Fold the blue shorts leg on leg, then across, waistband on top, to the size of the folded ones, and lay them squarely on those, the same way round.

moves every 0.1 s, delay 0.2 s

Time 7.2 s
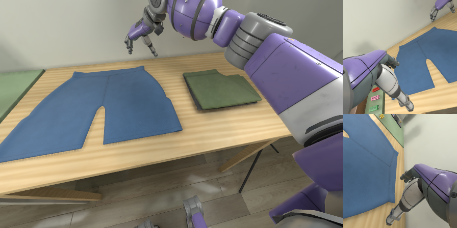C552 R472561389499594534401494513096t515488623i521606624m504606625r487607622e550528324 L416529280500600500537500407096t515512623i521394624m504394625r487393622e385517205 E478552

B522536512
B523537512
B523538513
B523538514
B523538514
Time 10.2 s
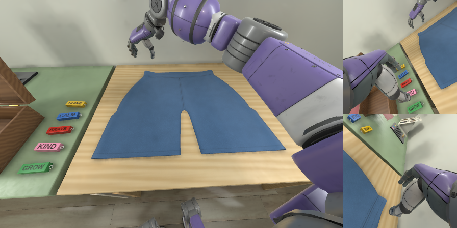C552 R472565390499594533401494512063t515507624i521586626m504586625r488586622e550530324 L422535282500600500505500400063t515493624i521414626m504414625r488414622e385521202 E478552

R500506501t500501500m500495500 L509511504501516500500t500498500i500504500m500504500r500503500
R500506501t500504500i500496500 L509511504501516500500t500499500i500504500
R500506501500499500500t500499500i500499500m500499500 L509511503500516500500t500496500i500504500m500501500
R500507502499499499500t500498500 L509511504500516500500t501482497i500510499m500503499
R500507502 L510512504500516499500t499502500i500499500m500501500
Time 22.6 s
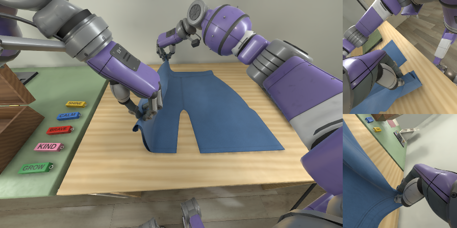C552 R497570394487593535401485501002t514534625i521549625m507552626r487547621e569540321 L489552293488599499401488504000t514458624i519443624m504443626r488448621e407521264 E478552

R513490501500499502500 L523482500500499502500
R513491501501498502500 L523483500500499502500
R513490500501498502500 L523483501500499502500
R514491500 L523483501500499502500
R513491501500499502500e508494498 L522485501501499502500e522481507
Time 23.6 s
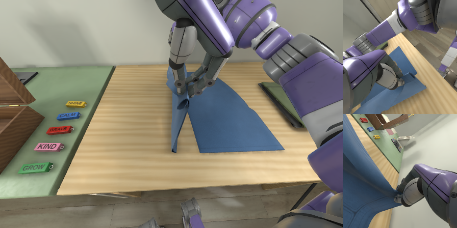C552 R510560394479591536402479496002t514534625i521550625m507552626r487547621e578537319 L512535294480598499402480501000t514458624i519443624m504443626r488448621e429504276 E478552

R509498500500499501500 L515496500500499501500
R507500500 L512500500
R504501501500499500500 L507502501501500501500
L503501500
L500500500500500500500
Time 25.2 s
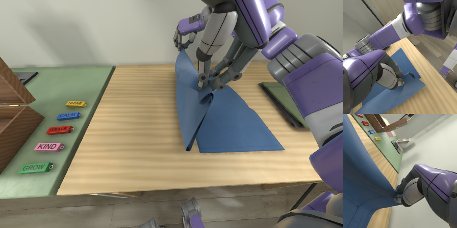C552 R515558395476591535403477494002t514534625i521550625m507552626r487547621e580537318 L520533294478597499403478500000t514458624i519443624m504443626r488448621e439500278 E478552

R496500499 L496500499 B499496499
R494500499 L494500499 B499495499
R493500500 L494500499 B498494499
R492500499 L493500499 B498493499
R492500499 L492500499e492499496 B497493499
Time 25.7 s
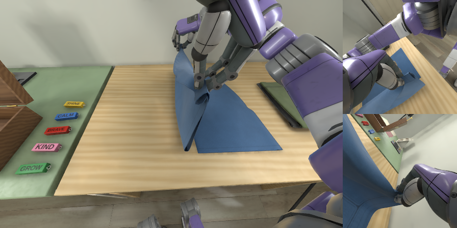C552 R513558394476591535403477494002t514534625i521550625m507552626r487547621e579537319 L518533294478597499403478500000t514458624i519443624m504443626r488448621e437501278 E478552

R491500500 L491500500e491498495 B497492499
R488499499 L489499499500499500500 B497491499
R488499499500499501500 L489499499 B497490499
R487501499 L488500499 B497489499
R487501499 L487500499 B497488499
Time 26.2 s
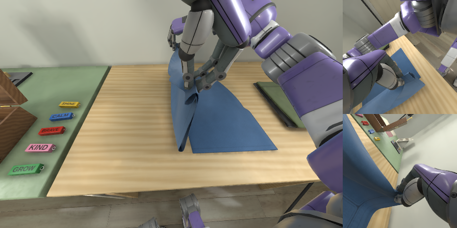C552 R508558394476591535403477494002t514534625i521550625m507552626r487547621e577537320 L513532293478598499403478499000t514458624i519443624m504443626r488448621e433500276 E478552

R485500499 L486500499 B496487499
R484500499 L486500499 B496487499
R484500498 L486500498 B496487498
R483500498e491497503 L484500498 B496486498
R483500499e490496503 L484500499500499501500 B495485498
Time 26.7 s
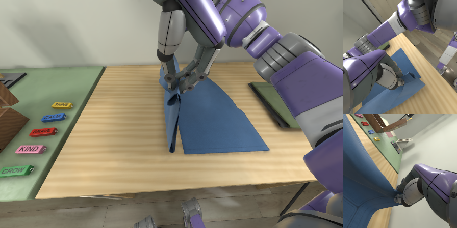C552 R500558393475590535403476493002t514534625i521550625m507552626r487547621e572537321 L506532293478598499402478499000t514458624i519443624m504443626r488448621e427502273 E478552

R483499499500499500500e488496503 L484499499 B495485498
R482499498 L483499498 B495485498
R481499498 L482500498 B495484498
R481501498 L482500498 B495484498
R482500498 L483500498 B495484498
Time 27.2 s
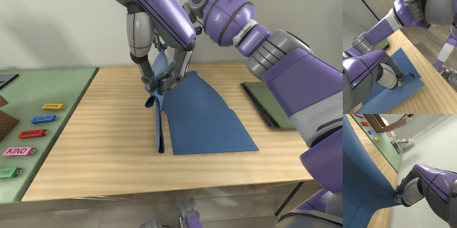C552 R491558393475591534403476492002t514534625i521550625m507552626r487547621e566536322 L497532292477597499403477498000t514458624i519443624m504443626r488448621e420504270 E478552

R480500498 L481500498 B495483499
R480500498501499500500 L481500498500499500500e487501489 B495483499
R480500499 L482499498 B495483498
R480499498 L482499498 B495483497
R481499498 L482500498 B495484498
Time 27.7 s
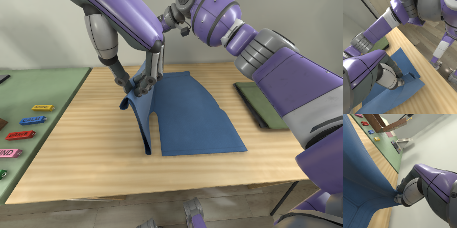C552 R481559392475590535403477492002t514534625i521550625m507552626r487547621e559535323 L487533291477597499403477497000t514458624i519443624m504443626r488448621e413506265 E478552

R480500498 L481500498 B495484498
R481500498 L482500498499499500500 B495484498
R481500498500499500500 L482500498 B495484498
R482500498 L483500498 B495484499
R481499498 L484500498 B495484498
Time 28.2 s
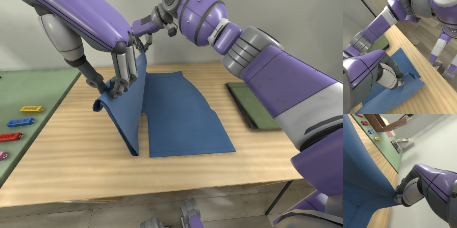C552 R470558391475590535403477491002t514534625i521550625m507552626r487547621e551535324 L478533290478597498403477497000t514458624i519443624m504443626r488448621e406509260 E478552

R482499498 L484500498 B496485498
R484500498 L484499498e491502489 B496486498
R484500499 L484500499e492500489 B496486499
R484500498 L485500498500499500500 B496487499
R485500498 L487499498 B496487499
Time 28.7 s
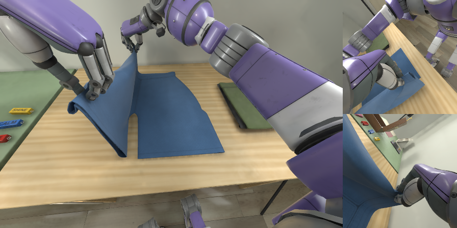C552 R460558390475590534403477490002t514534625i521550625m507552626r487547621e542533323 L469533289478597498403477496000t514458624i519443624m504443626r488448621e401511254 E478552

R486500498500499500500 L487500498 B496488498
R486499498 L488500499 B496489498
R488500499 L489500499 B497490499
R488500499 L488500498 B497490499
R490500499 L490500499 B497491499
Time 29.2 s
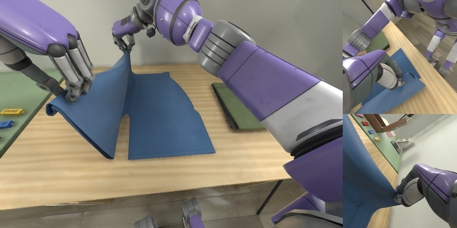C552 R452558389474590534403477490002t514534625i521550625m507552626r487547621e533531321 L461533288478597498403478496000t514458624i519443624m504443626r488448621e398512249 E478552

R491500499 L492500499 B498492499
R492500499 L493499499 B498493499
R492500499 L493500499 B498494499
R494500499 L494500499 B498495499
R495499499 L496499499 B499496500
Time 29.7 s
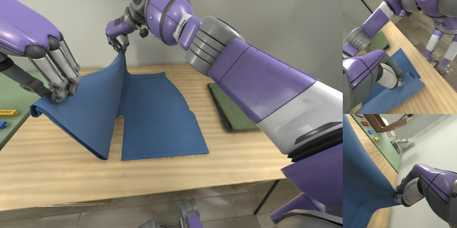C552 R447558388474590534403477489002t514534625i521550625m507552626r487547621e526529319 L456533288478597498403478496000t514458624i519443624m504443626r488448621e396513247 E478552

R496500500 L496499500 B499497500
R497500500 L497500500 B499497500
R499500500 L499500500500499500500
hold
hold
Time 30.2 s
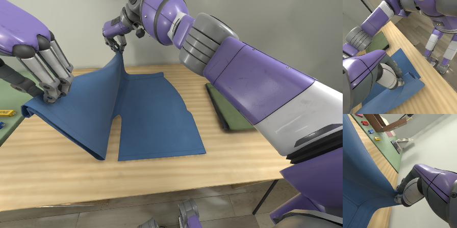C552 R445558388474590534403477490002t514534625i521550625m507552626r487547621e523528318 L454533287478597498403478496000t514458624i519443624m504443626r488448621e395514245 E478552

hold
hold
hold
R500500500
hold
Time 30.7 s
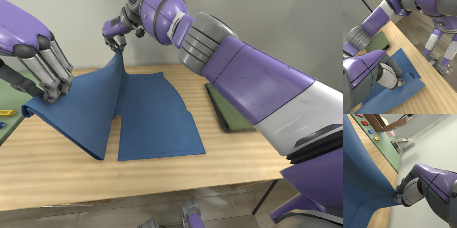C552 R444558388474590534403477490002t514534625i521550625m507552626r487547621e523528318 L454533287478597497403478495000t514458624i519443624m504443626r488448621e395514245 E478552

hold
hold
hold
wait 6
R505501501 L505502501
R509502502 L511505501501500500500
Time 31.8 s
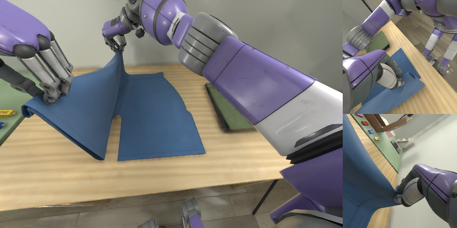C552 R444558388474590534403477490002t514534625i521550625m507552626r487547621e522528318 L454533287478597497403478495000t514458624i519443624m504443626r488448621e395514245 E478552

R511503502 L514506502
R508503501500499500500 L513506501500499500500
R507504501 L513507501
R508504501 L513508501500499499500
R509504501499499500500 L515508501
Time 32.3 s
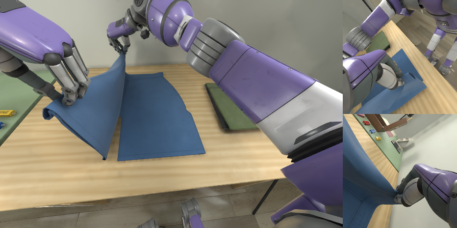C552 R448560388474590534403477489002t514534625i521550625m507552626r487547621e527530320 L460535288478597498403478494000t514458624i519443624m504443626r488448621e396514248 E478552

R509504501 L516508501501499500500
R510504501 L517510501501499500500
R510505501 L517511501500499499500
R510506501 L518511502500499499500
R510506501499499500500 L518512502e506501509
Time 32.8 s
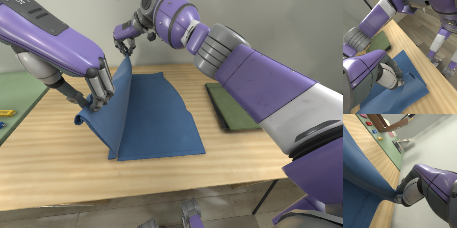C552 R453562389474591533403477488002t514534625i521550625m507552626r487547621e532533321 L468540289478598498403478492000t514458624i519443624m504443626r488448621e399516252 E478552

R511506501 L519513502501499499500e505499507
R511507501 L519512502501498499500e506500508
R511507501500499500500 L520514501e508503512
R512508501 L520515501500499500500
R511507501499499500500 L519515502500499499500
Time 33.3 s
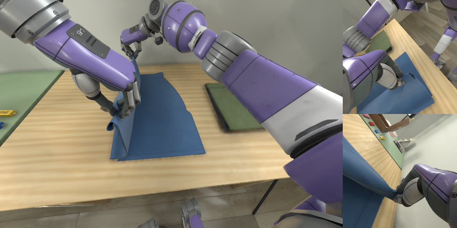C552 R459566389474591532404477488002t514534625i521550625m507552626r487547621e538536322 L478547290479598498403479490000t514458624i519443624m504443626r488448621e402516257 E478552

R512508501 L520515502500499499500
R511507501 L520516501501498499500
R512508501500499500500 L520516501
R512509501 L519516502
R512509501499499500500 L519517502500499500500
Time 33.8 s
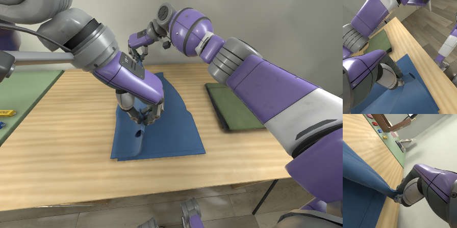C552 R465570390473591531404476487002t514534625i521550625m507552626r487547621e543539322 L489556290480598498403480487000t514458624i519443624m504443626r488448621e407519264 E478552

R511508501 L520517502
R510508501 L519517502501499499500
R511508501 L519517502501498499500e512504510
R511508501499499500500 L518516501
R510509501 L518516501
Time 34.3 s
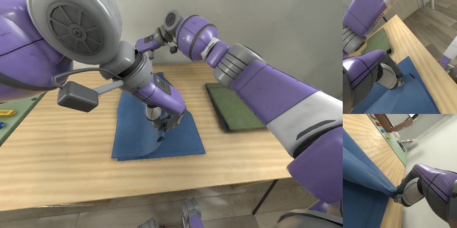C552 R471574390473591530404476486002t514534625i521550625m507552626r487547621e547543322 L499565292481598499403481486000t514458624i519443624m504443626r488448621e414523270 E478552

R509509501 L517517501500499499500
R509509501 L515516502
R510508501500499500500 L515516502
R509508501 L515516501501499499500
R508507501 L514515501
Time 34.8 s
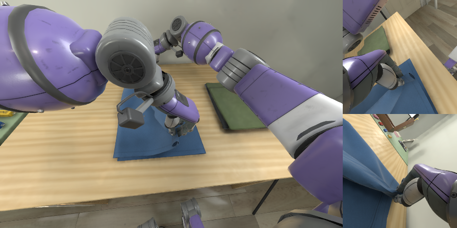C552 R477579391473592529404476485002t514534625i521550625m507552626r487547621e551545322 L509573292482598498403481484000t514458624i519443624m504443626r488448621e421526275 E478552

R507507501 L513514501
R507507501499499500500 L512514501500499500500
R507507501 L511514501
R506507500 L510513500
R505507500 L509512500e507504503
